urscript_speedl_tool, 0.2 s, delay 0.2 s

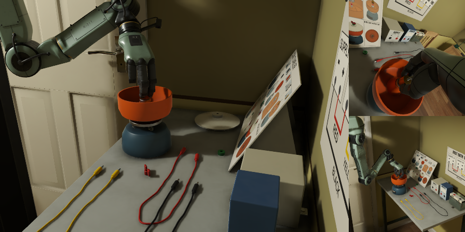R -89 296 911, 0 100 0, 30 0 -95, 20, tips 19 35 149, 31 74 150, 8 74 150, -14 52 67. Base. Camera 485, 0 38 92, 100 1 0

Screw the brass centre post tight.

speedl(in_tool([0.001, -0.004, 0.002, 0.01, -0.01, -1.48]), a=5)
rq_move(203)
set_thumb([-0.002, -0.007, 0.001])
set_index([0.000, 0.000, 0.000])
set_middle([0.000, 0.005, 0.002])
set_ring([0.000, 0.000, 0.000])
set_base([0.000, 0.000, 0.00])
